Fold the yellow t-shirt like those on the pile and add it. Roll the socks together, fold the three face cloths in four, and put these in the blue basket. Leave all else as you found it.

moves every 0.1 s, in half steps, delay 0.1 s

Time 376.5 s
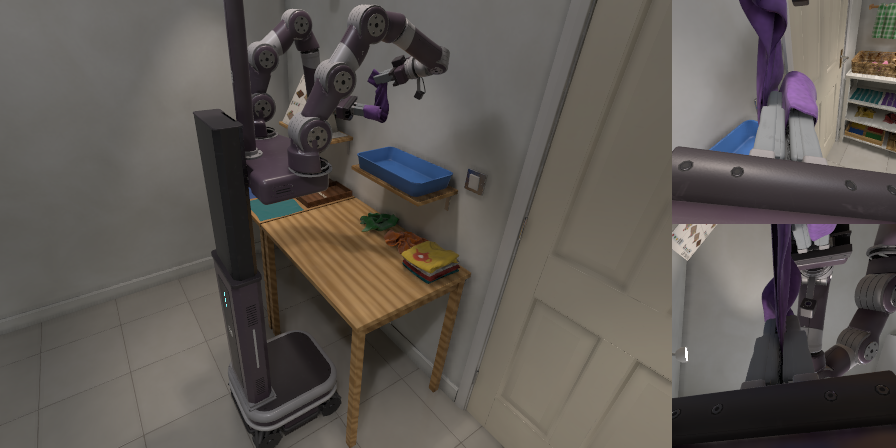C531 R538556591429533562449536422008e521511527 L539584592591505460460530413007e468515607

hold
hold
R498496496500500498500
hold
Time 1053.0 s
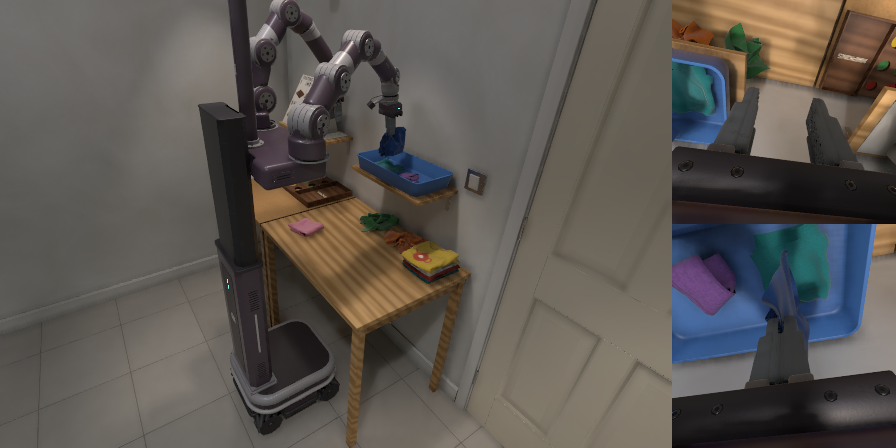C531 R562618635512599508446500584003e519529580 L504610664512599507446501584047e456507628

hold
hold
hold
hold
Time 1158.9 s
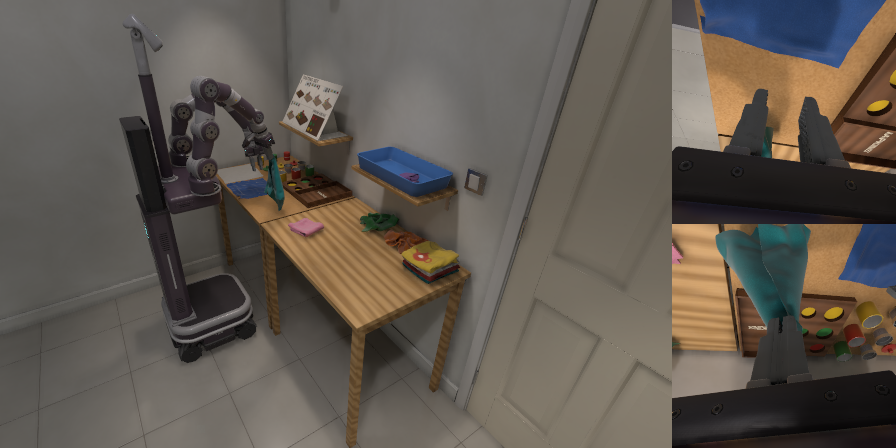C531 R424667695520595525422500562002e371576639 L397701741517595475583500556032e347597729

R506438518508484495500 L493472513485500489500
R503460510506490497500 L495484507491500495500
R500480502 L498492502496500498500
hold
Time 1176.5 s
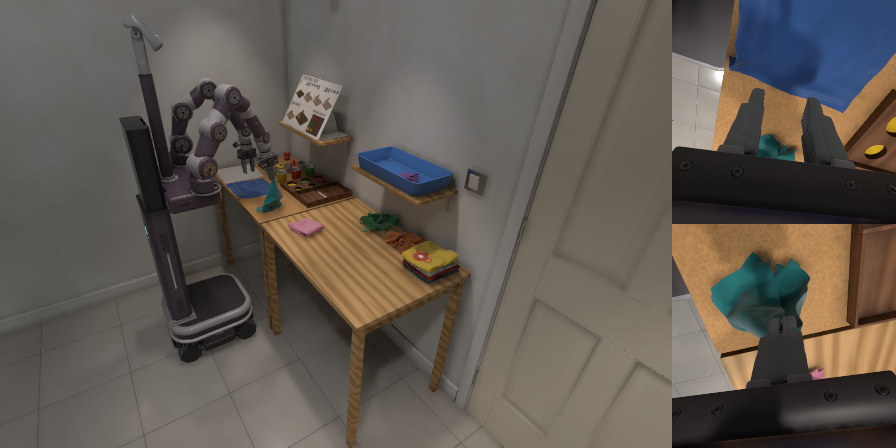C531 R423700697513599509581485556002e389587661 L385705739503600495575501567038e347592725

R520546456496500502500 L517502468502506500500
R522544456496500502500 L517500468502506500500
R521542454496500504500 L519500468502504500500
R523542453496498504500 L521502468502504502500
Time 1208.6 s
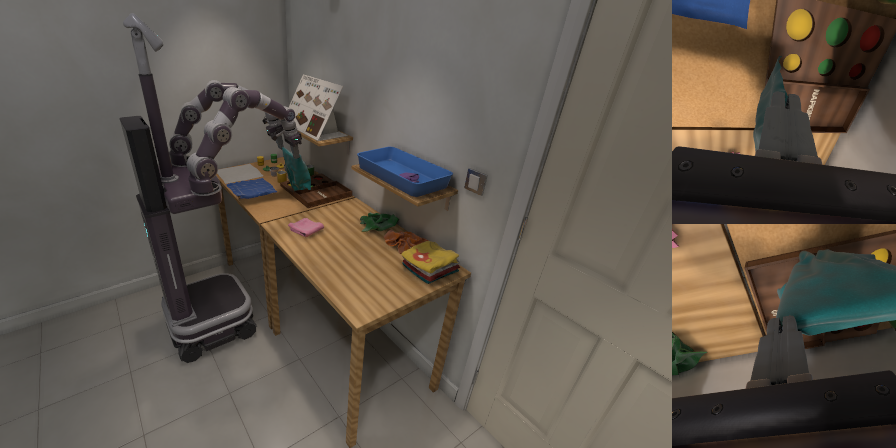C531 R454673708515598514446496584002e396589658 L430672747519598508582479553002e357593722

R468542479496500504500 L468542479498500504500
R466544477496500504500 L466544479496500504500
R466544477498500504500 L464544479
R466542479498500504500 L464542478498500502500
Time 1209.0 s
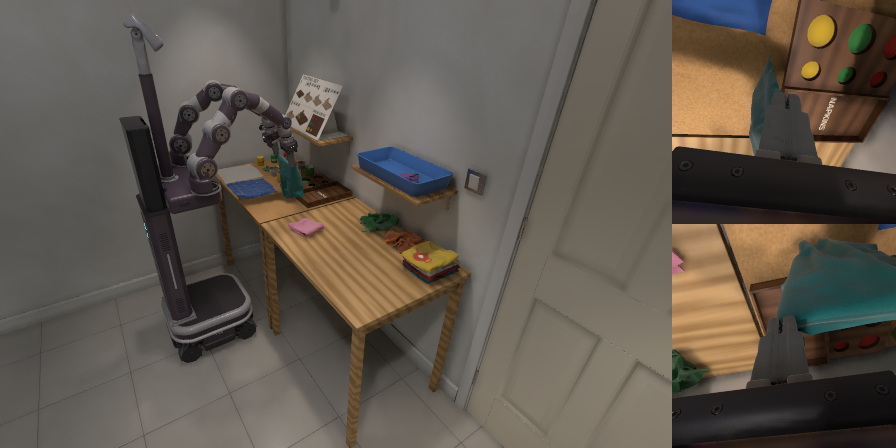C531 R448682703512599512446497584002e396589658 L423681743516599507583483553002e355593721

R466542479 L464542478498500504500
R466544479498500502500 L466542479498500504500
R466544479496498504500 L466544479498500504500
R466542477 L466542479
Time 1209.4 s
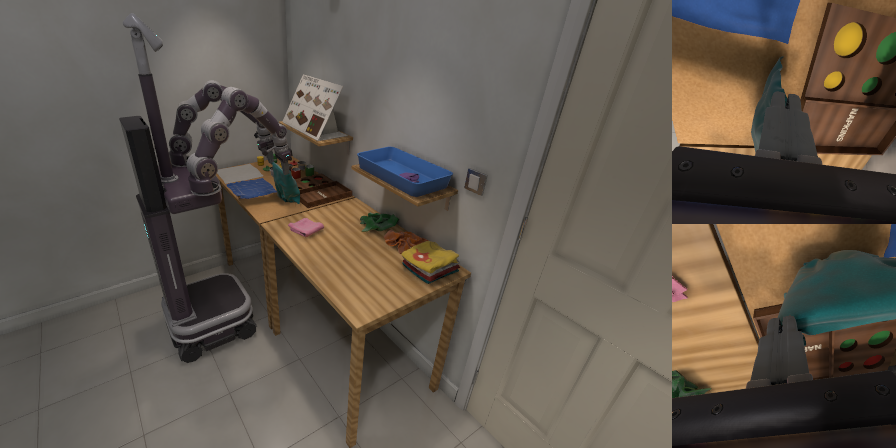C531 R441692699510599511446496584002e395589658 L416691739514599505583486554002e355593720

R468542477498500502500 L466542479498500502500
R466542479498500502500 L466542477496500502500
R466544479498500504500 L466542477496500504500
R468544479498500504500 L466542479
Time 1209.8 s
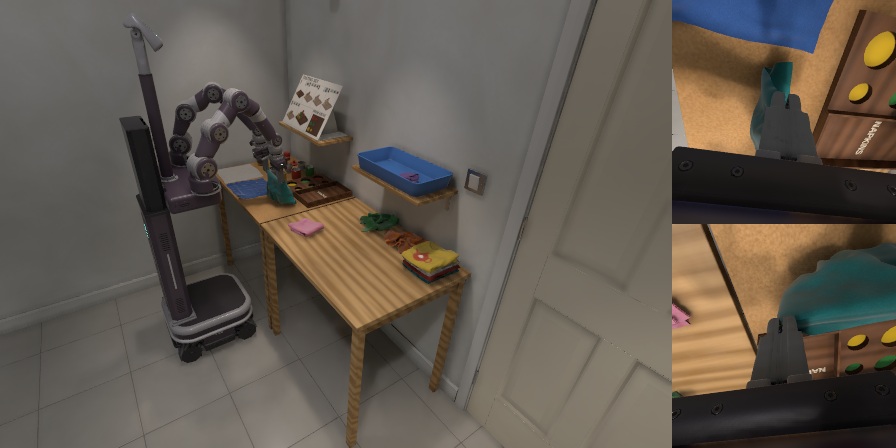C531 R434702694508599509446496584002e396591660 L409701734512599504583488554002e355595719

R468544477 L466542479498500502500
R466542477498500502500 L464542479498500502500
R466542479496500502500 L466542479498500504500
R466542479496500504500 L466542479498500504500
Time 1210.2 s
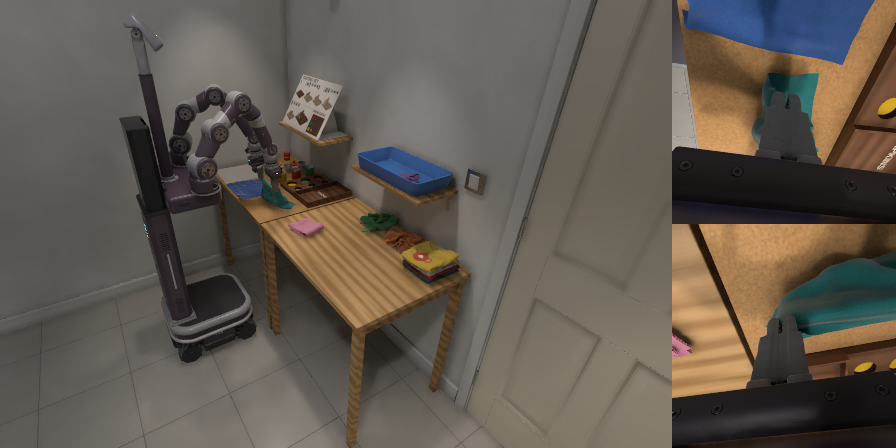C531 R427712690505600508446496584002e398594662 L402711729509600502584491554002e357598718

R468544479 L466544479496500504500
R468544477498500504500 L466544479
R466542477 L466542479498500502500
R466542479498500502500 L464540479498500504500
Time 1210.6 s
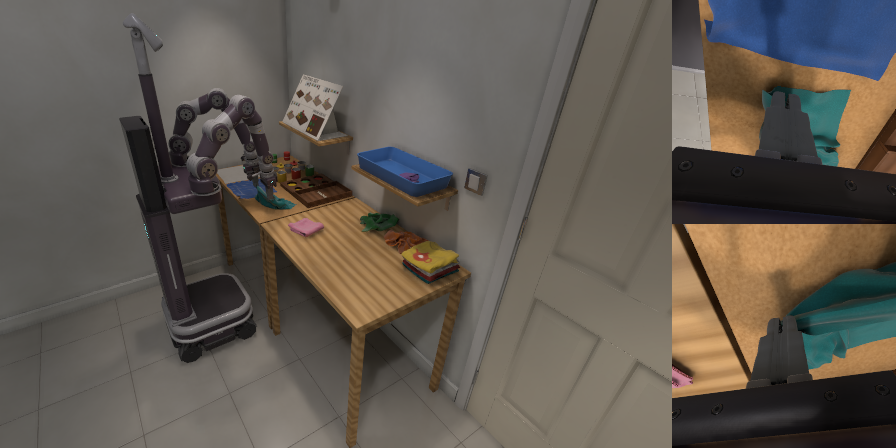C531 R420722685502600506446496584002e401599666 L395721725506600500584495554002e360602718

R466542477496500504500 L464540478496500504500
R463540476 L464540478
R461538476498500502500 L462538478498500502500
R461534476498500502500 L462534478
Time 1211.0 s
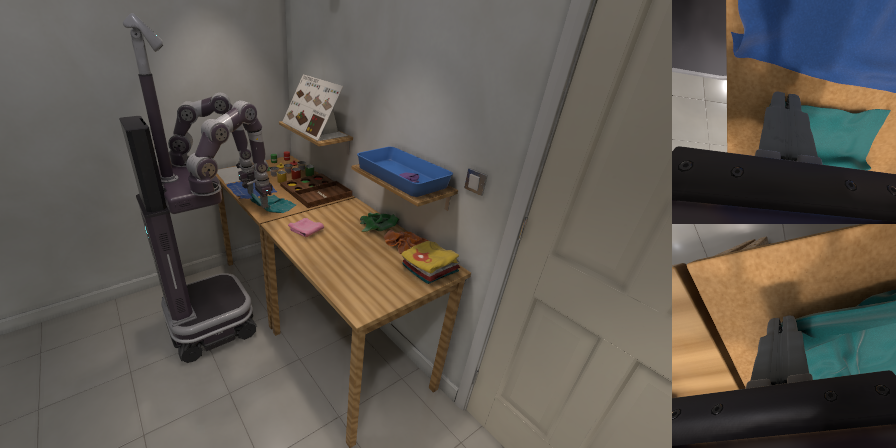C531 R412732681500600504446496584002e401606668 L388730720503600498584498554002e363607717

R470526481 L470526483
R481516488 L481516488500500502500
R489506493 L489506495
hold
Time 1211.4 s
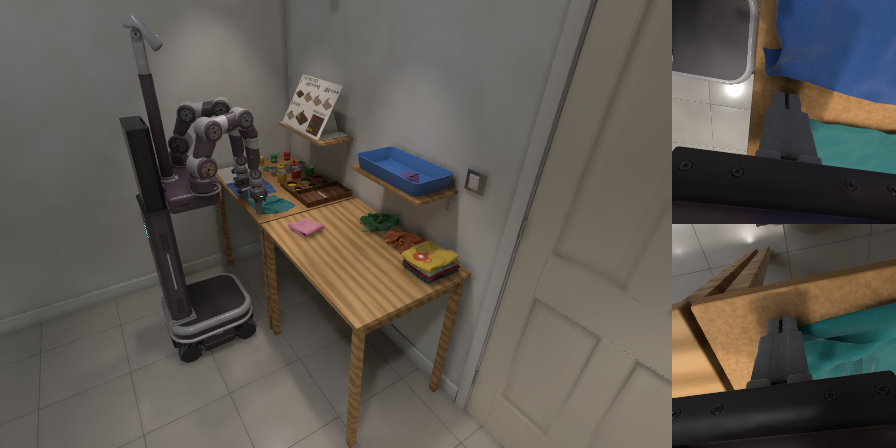C531 R406738677499600503446497584002e397612666 L381737716502600498584499554002e365612715

L500498500
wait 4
L500498498
hold
hold
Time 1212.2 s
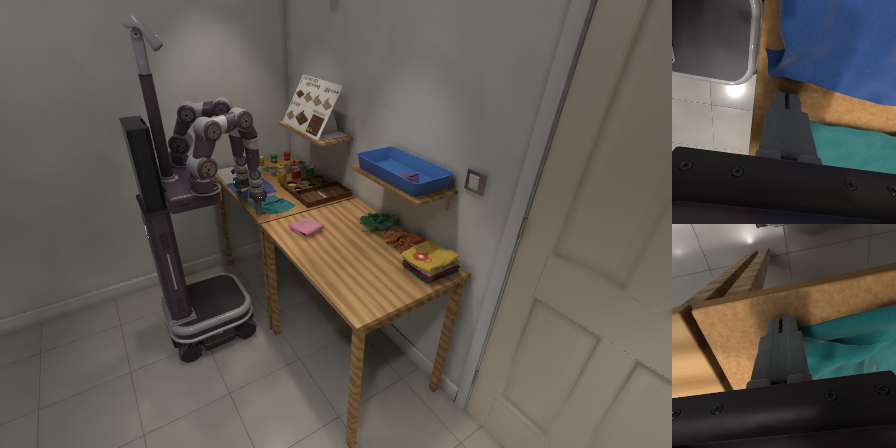C531 R406738676499600503446496584002e397612665 L381737716502600498584500554002e365612715

hold
R502486500 L502490500
R504472502 L506476503500502498500
R511452507502500498500 L513460509
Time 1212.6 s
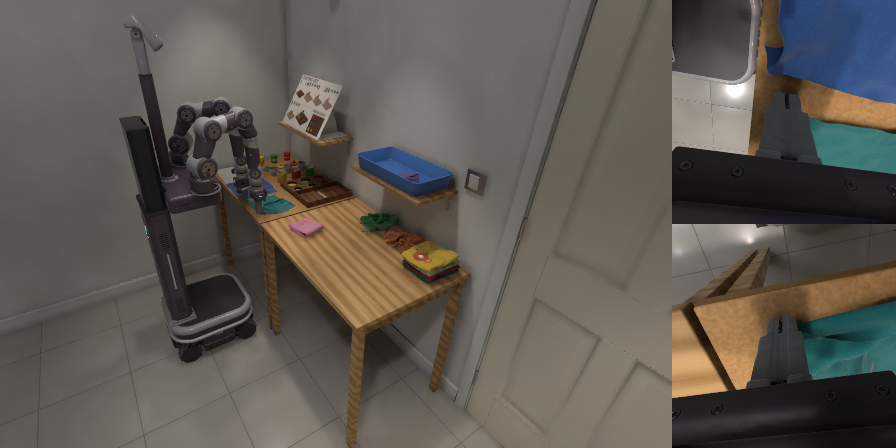C531 R406736677499600503446496584002e397611665 L382735716502600498584499554002e365611715

R517434510 L519448512500500498500
R519428510 L523442514500500496500
R521432512502500498500 L526442518502500496500
R524436516 L528444519502500498500
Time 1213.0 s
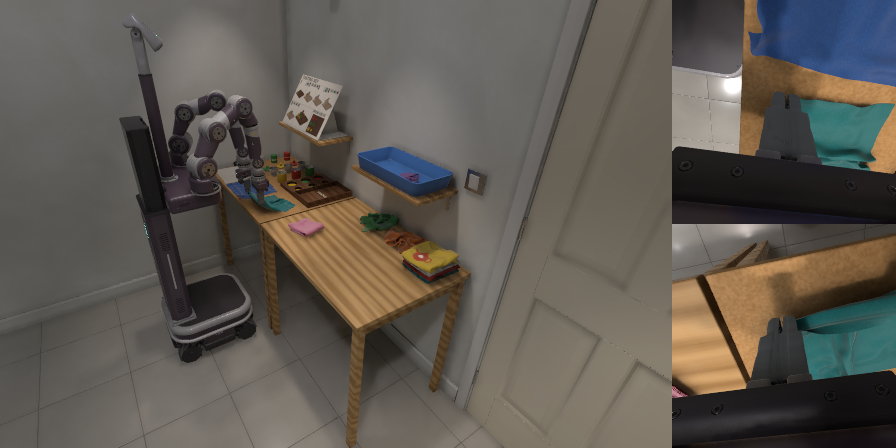C531 R410722679500600505446496584002e398598665 L386724719505600498584497553002e360603716

R528436515502500496500 L532446519502500496500
R534436519503500494500 L536446521504500496500
R538436522 L538446522504500496500
R541436528502500496500 L541448526504500496500
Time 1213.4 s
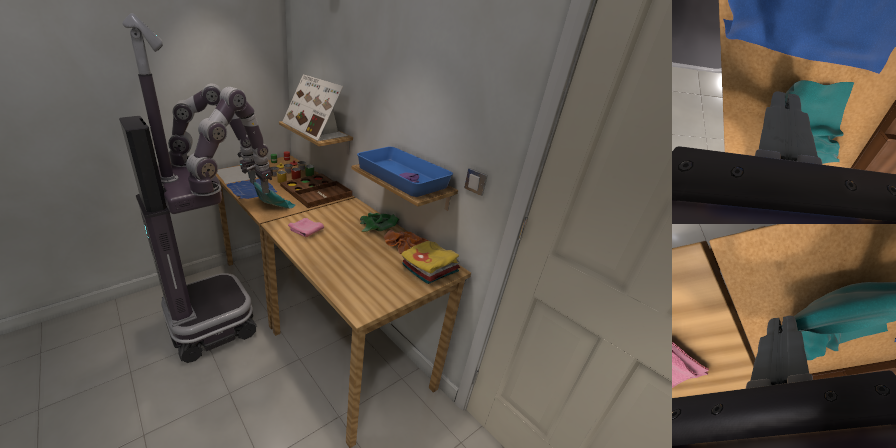C531 R417708683503600507446496584002e393589659 L394712724508600500584494553002e355596716

R543440530503500494500 L543450528504500496500
R545442530503498494500 L545452528502500496500
R545446530504498496500 L545454528502500496500
R547446531504500496500 L545456530503500494500
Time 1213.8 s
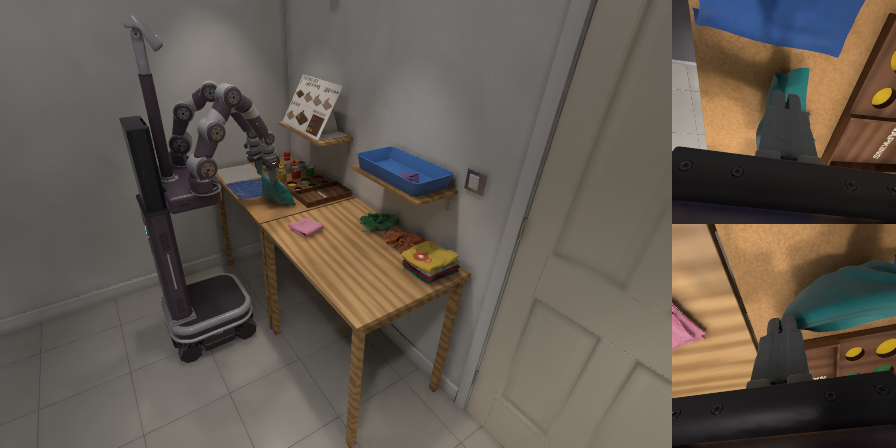C531 R427696689506599509446496584002e390585655 L403701730511599502584490553002e352593717

R547448531503500494500 L545456530503500494500
R549446531503500494500 L547454531503500494500
R552448533503500494500 L549456531506500495500
R552454535503500494500 L554462533506500495500
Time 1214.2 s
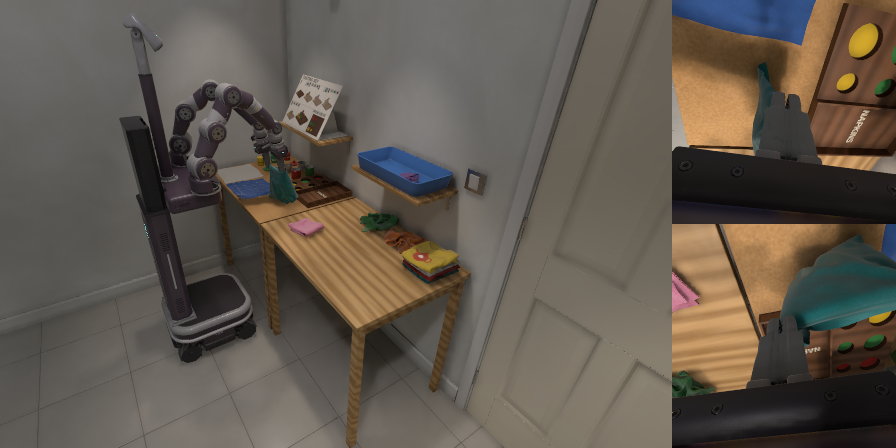C531 R438684696510599511446496584002e390584654 L414692737515599504584485553002e353592719

R554462537503500494500 L556470533503500494500
R558478538504500496500 L556482535503500494500
R558492536504500496500 L554492535503500494500
R545500528504500496500 L543500528
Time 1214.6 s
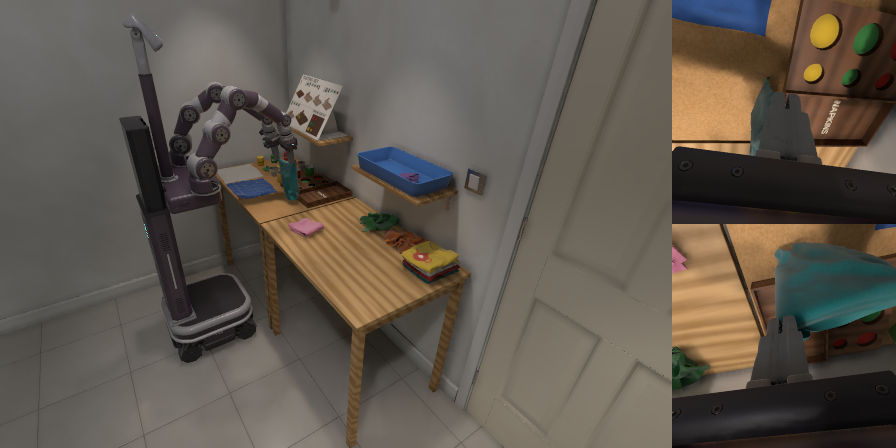C531 R451678704513598513446496584002e395588657 L426686745518598507583481553002e358595722

R528500519504500496500 L526500518
R511498509 L511500507502500498500
hold
R498498498
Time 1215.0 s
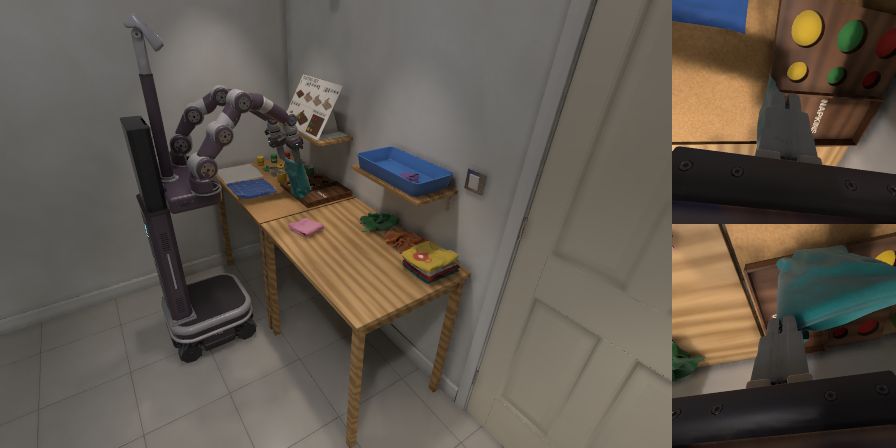C531 R456678708515598514446496584002e399591660 L432687748519598507583480552002e362599724

hold
hold
hold
hold
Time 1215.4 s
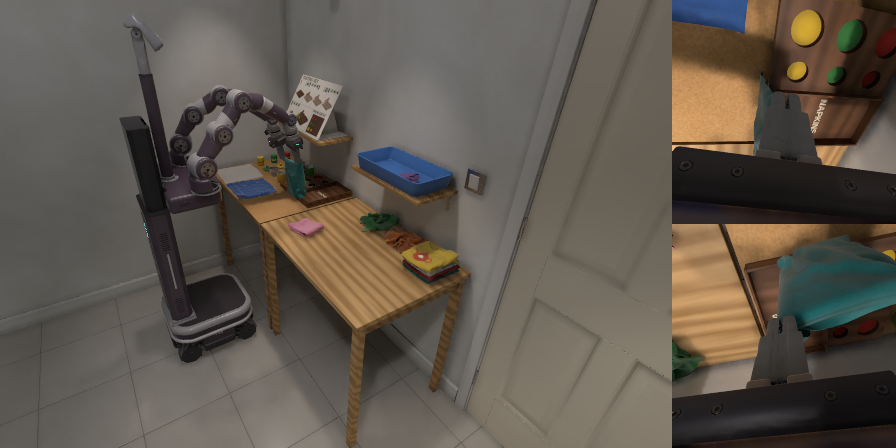C531 R456678708515598514446496584002e399591660 L432687748519598508583480552002e362599724

hold
hold
hold
hold
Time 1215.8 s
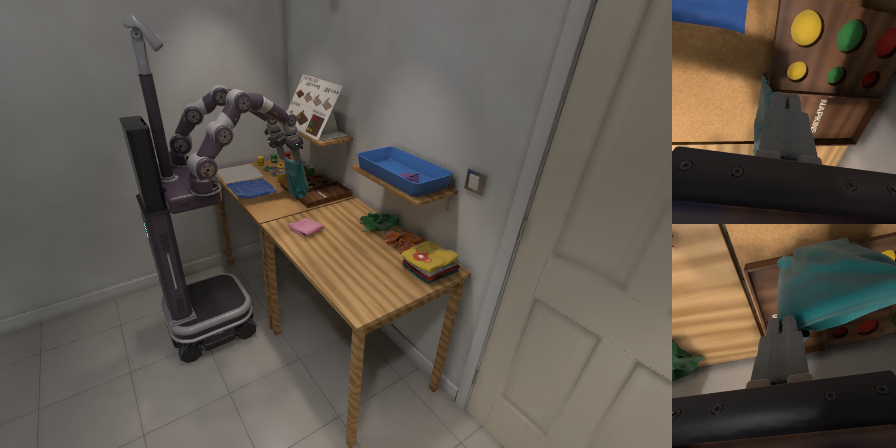C531 R456678708515598515446496584002e399591660 L432687748519598508583480552002e362599724

hold
hold
hold
hold
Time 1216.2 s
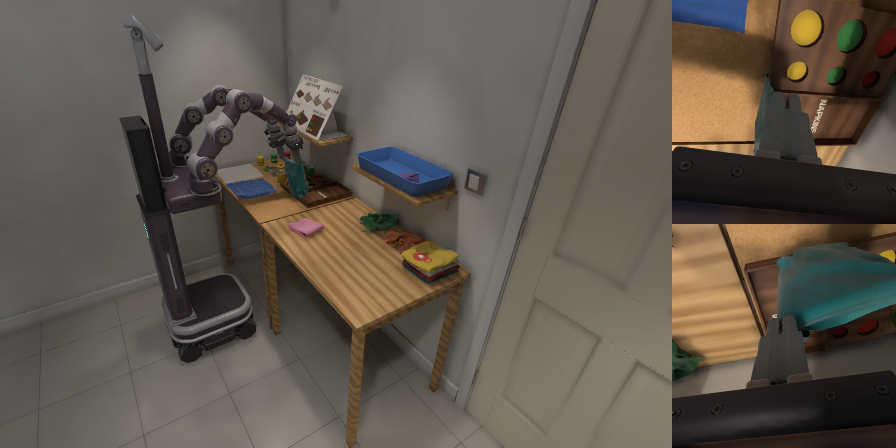C531 R456678708515598514446496584002e399591660 L432687748519598508583480552002e362599724

hold
hold
hold
hold
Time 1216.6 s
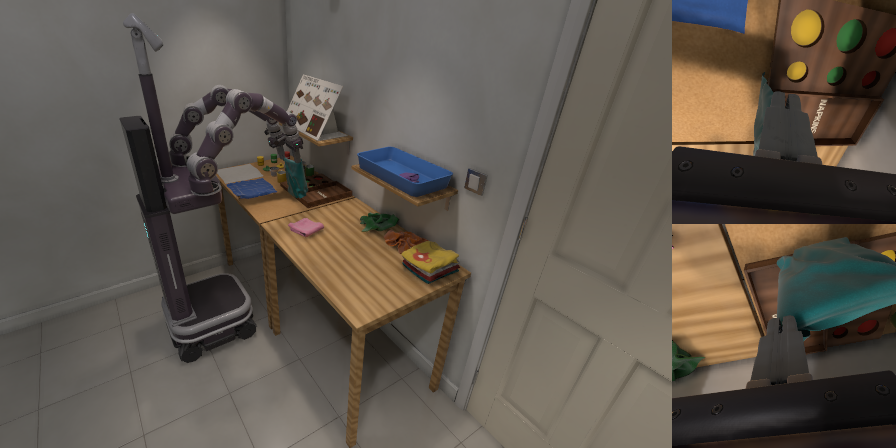C531 R456678708515598514446496584002e399591660 L432687748519598508583480552002e362599724

hold
hold
hold
hold
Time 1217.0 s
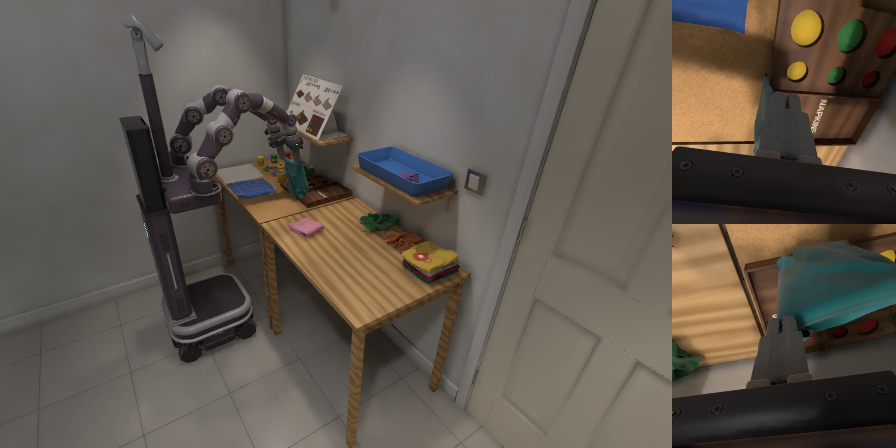C531 R456678708515598514446496584002e399591660 L432687748519598508583480552002e362599724

hold
R494506497 L496504496
R487516493498500500500 L491514495
R479530488 L483526490498500502500
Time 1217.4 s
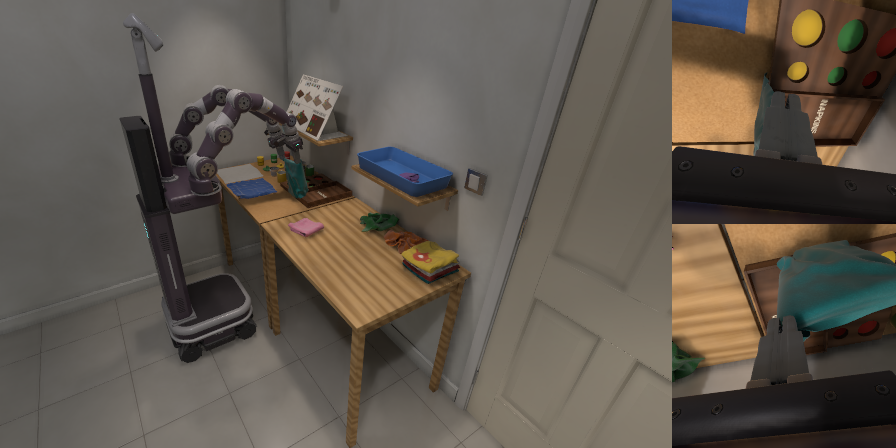C531 R456679708515598514446496584002e399591660 L431688748519598508583479552002e362599724

R474540482496500502500 L477538486
R470544481496500504500 L474542484498500502500
R468544479 L472540485498500504500
R468544479498500502500 L472538483
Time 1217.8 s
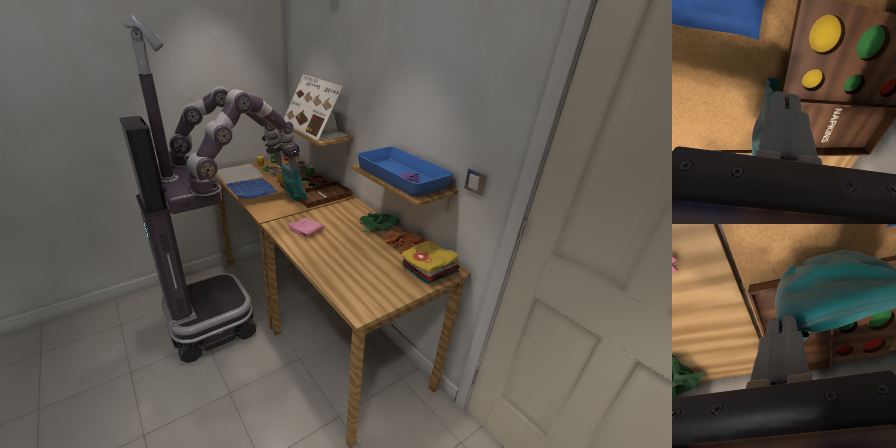C531 R450689704513598512446497584002e399592660 L427696745517598506583482553002e362600724

R468542479498500504500 L470540481498500502500
R468542479498500504500 L470538481498500502500
R468542479498500502500 L470538481498500502500
R468540479498500502500 L470536481498500502500
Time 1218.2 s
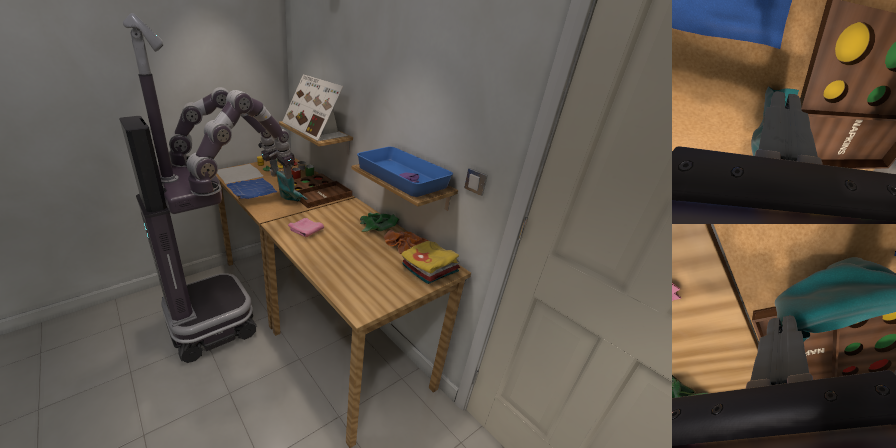C531 R443698700511599511446497584002e399592661 L421705741515599505583484553002e363602723

R466540477498500502500 L468536481498500504500
R466540479498500502500 L468534481498500504500
R468542479496500504500 L468534481498500502500
R468542479 L468534481496500502500
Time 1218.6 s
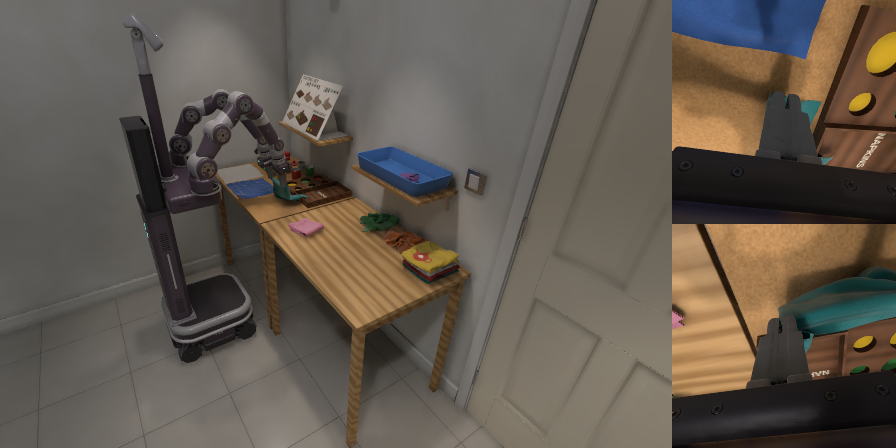C531 R436708695509599509446497584002e400594662 L415713737513599504584487553002e364604722

R466542479498500504500 L470534481496500504500
R466542477498500504500 L468534481498500504500
R468542477496498504500 L468534481498500504500
R468540479 L470532481498500504500
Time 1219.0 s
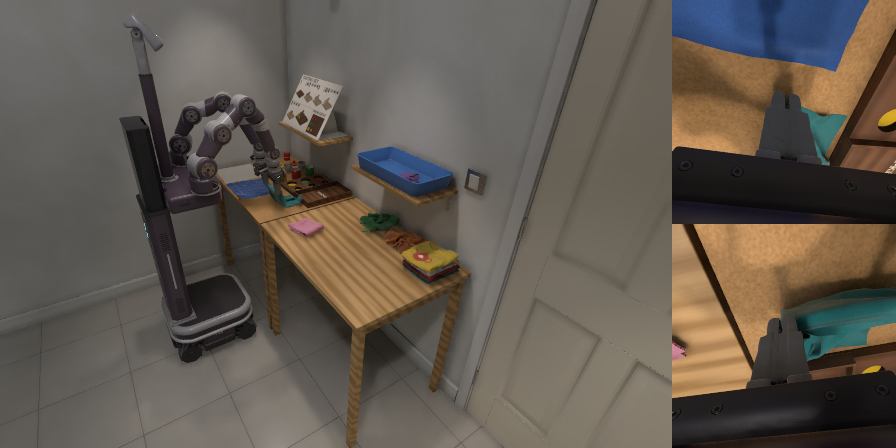C531 R429718691506600508446497584002e402598665 L408721733510599502584490553002e365606722

R466540479498500502500 L470530481496500504500
R464540478498500504500 L470528481
R464538478496500504500 L470528483498500502500
R463536476496500504500e512524517 L470526483498500504500
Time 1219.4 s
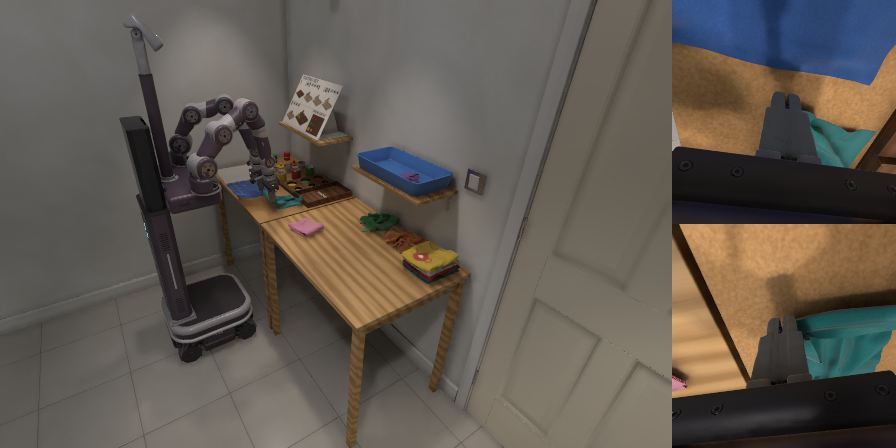C531 R422727686503600506446497584002e404602668 L402729729508600500584493553002e366609721

R463536476e509526513 L472526483496500504500
R463536476498500504500 L472526483496500504500
R463534476496500504500 L472524483496500504500
R470524481 L479514486
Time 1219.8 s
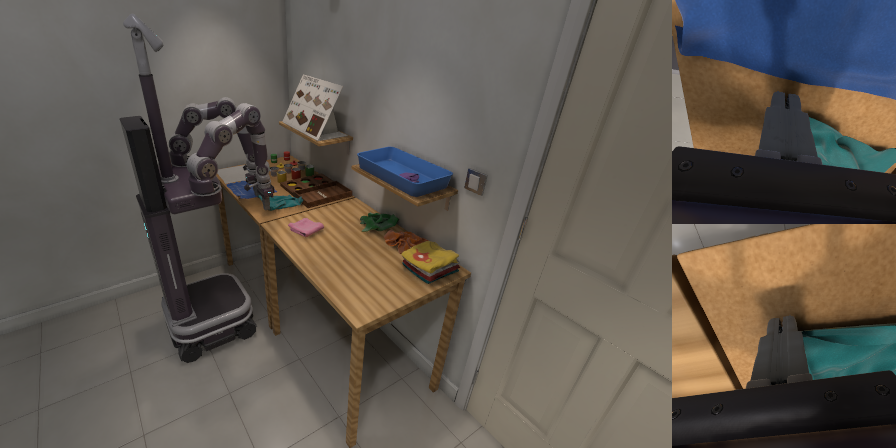C531 R414735681500600504446497584002e405608670 L396735725504600498584498554002e368613720

R479516486498500502500 L485510491498500502500
R487506491 L491504495
hold
hold
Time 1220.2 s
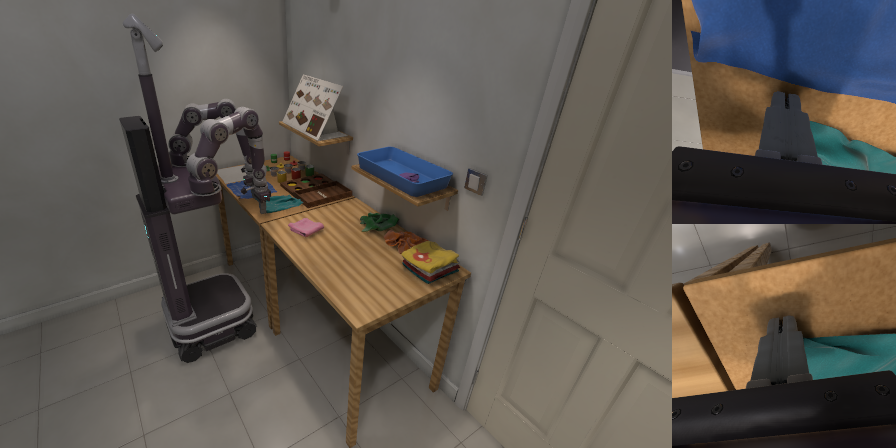C531 R411738679499600503446497584002e403612669 L394737724503600497584500554002e369615720

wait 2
R496500498 L496498498
R491500495 L492498497
R485498491 L485498493
R481498488 L479500492500500502500
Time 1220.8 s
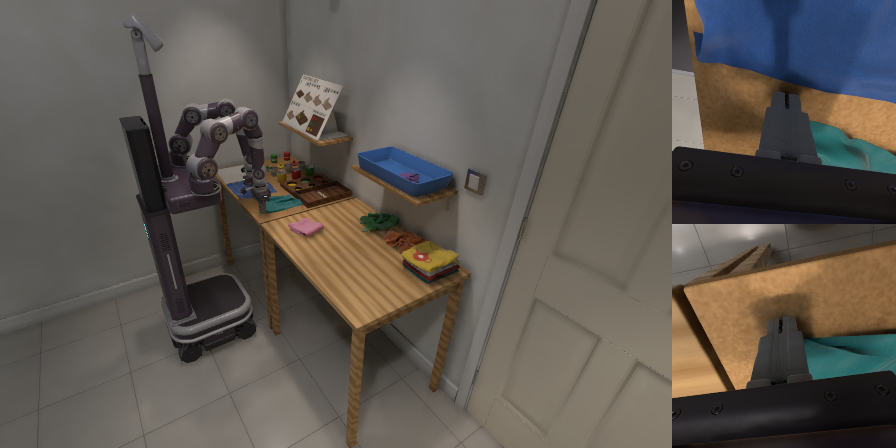C531 R410738678499600503446497584002e402612669 L393737723503600497584499554002e368614720

R479500486500500502500 L477500490
R479500486 L479498490
R483500490 L483498494
R489500493500500500511 L489500495502500500511
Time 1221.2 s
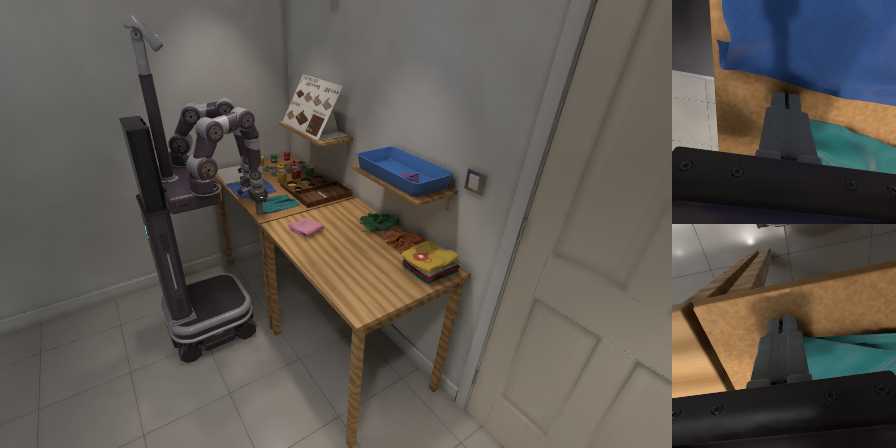C531 R406738676498600503446496584002e399612666 L389737721502600497584500554002e367613719

R495500494 L489500495
R501498494500500500510 L489498495500500500512
R503498492 L489498495
R503498490 L489500493
